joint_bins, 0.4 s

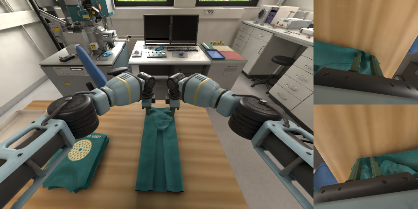R joints 104 8 -88 48 81 -82 -49, 638 -92 16, 0 0 -100, -100 1 0, 28. L joints 106 0 -92 39 85 -80 -51, 643 52 17, 0 0 -100, 100 0 0, 27. Torso joints 407. Base. Head 0 45. Camera 194 0 516, 71 0 -70, 0 -100 0

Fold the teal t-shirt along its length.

128 132 127 137 128 128 133 42 128 131 128 134 128 127 133 41 128 128 128 128 128 128
